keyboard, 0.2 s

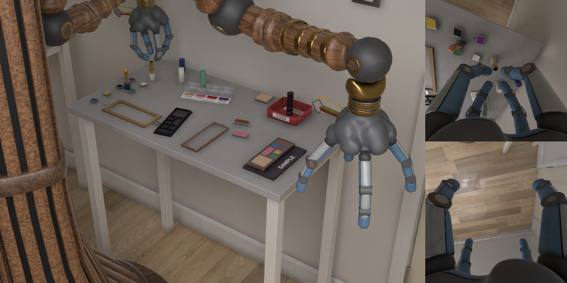R 279 781 1051, 3 100 1, 100 -3 -5, 195, tips 0 -110 179, 109 0 179, 0 109 179, -109 0 179. L -217 916 2002, 6 100 8, -45 -5 89, 34, tips 0 27 179, 27 0 179, 0 -26 179, -26 0 179. Camera 1017, -1 54 84, 100 2 0

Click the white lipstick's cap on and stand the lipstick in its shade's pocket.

L> d21 r12 s12 i4 q8 l5 z2 ring -1 0 0
